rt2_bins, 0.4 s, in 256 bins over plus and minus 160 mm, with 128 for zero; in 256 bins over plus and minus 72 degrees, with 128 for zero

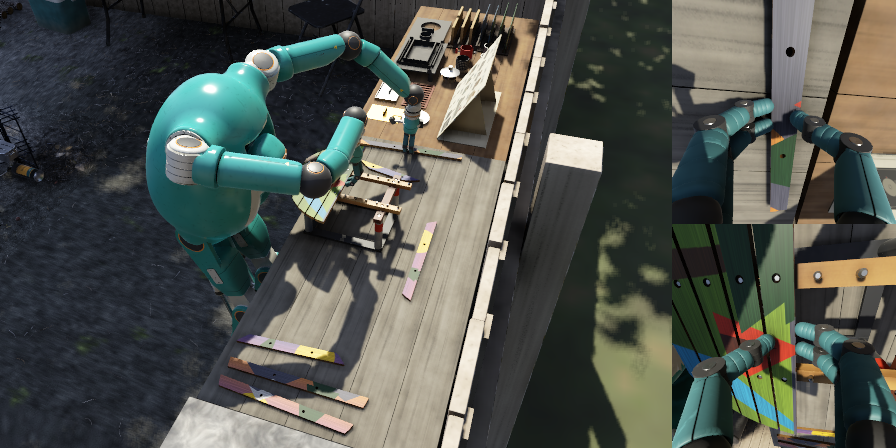R 331 137 901, -17 1 -99, 98 -5 -17, 20, tips 0 -18 143, 12 19 146, -12 19 146. L 456 573 739, 0 4 -100, -3 100 4, 16, tips 0 15 143, 12 -18 145, -12 -19 145. Base. Camera 808 -1298 2134, -24 69 -69, 95 31 -2

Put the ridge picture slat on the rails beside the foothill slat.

0 128 127 134 128 128 128 194 128 123 129 128 132 128 128 132 128 128 128 134 128 128 128 254 128 127 127 128 129 127 128 129 127 128 128 128
